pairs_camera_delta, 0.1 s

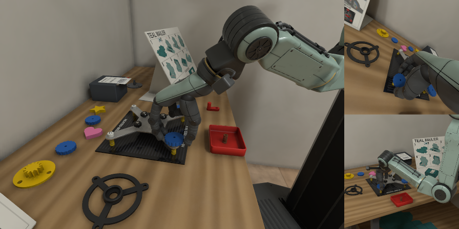R 5 51 443, -1 88 48, -89 -23 39, 49, tips 18 21 149, 31 89 150, 7 90 150, -13 51 67. Camera 317, 2 -88 -48

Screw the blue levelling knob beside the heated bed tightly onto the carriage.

position x=+0 y=+0 z=+0 rotation rx=+0.1 ry=-13.8 rz=-7.0 grip=+1 thumb thumb_x=+1 thumb_y=+0 thumb_z=+0 index index_x=+0 index_y=+0 index_z=+0 middle middle_x=+0 middle_y=+1 middle_z=+0 ring ring_x=+0 ring_y=-1 ring_z=+6
